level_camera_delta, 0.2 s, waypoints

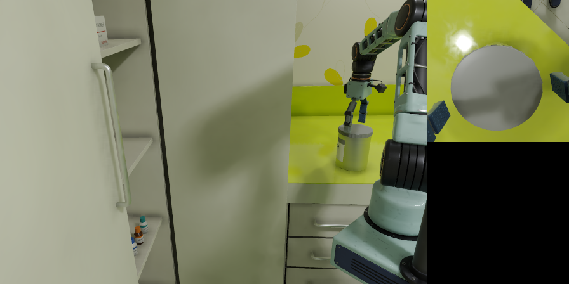R 518 447 1188, 0 100 0, -66 0 -76, 138. Camera 1559, -2 38 93, 100 4 0

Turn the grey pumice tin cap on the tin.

R503528498500500500500
